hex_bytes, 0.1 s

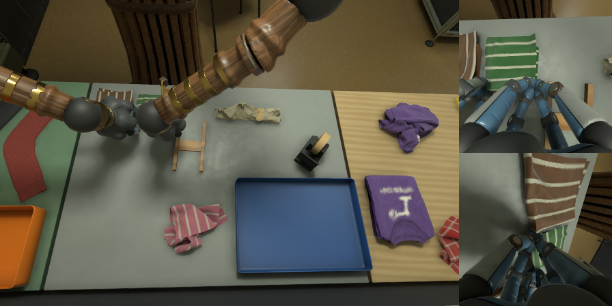R -290 769 425, 6 89 46, 70 -37 61, 2, tips 0 -9 181, 6 2 182, -2 13 181, -11 -3 179. L -160 769 425, -6 88 46, 71 -29 64, 2, tips 0 9 181, 11 2 181, 0 -12 181, -7 -2 183. Base. Camera 800, 6 93 37, 100 -7 0

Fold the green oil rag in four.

800800800800800800FFF80080080080080080080380980D7F480780A800800800800800800FFF80080F80A80B7FF80C8008008007F0801816800800800
